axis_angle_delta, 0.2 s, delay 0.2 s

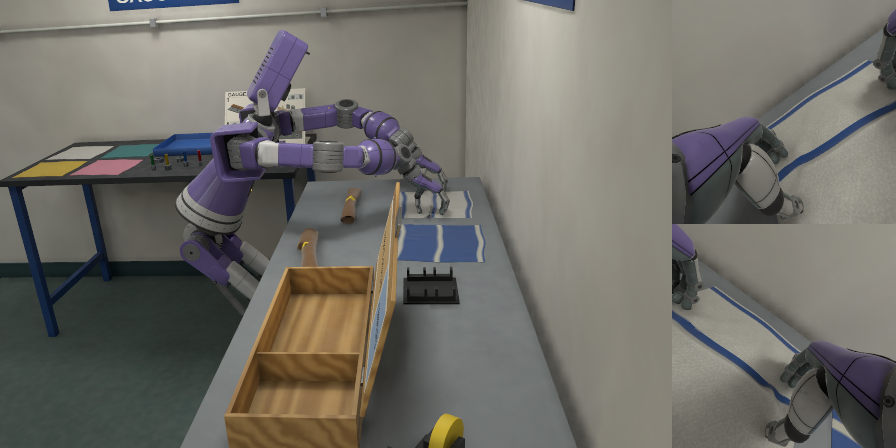R 682 -103 876, 0 0 -100, 100 0 0, 56, tips 15 11 124, 21 82 125, 4 82 125, -13 83 122. L 691 102 876, 1 0 -100, -100 1 -1, 56, tips 15 -12 125, 22 -83 126, 4 -82 125, -12 -83 122. Base. Camera 611 -2105 1628, -12 92 -37, 99 10 -6

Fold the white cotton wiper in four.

right position: 0.0 0.0 -0.6; gripper: 5.5; thumb: 0.0 0.1 0.1; index: 0.0 0.0 0.0; middle: -0.1 -0.1 0.0; ring: 0.0 0.0 0.0
left position: 0.0 0.0 -0.6; gripper: 5.6; thumb: 0.0 0.0 0.0; index: 0.0 0.0 0.0; middle: 0.0 0.0 0.0; ring: 0.0 0.0 0.0
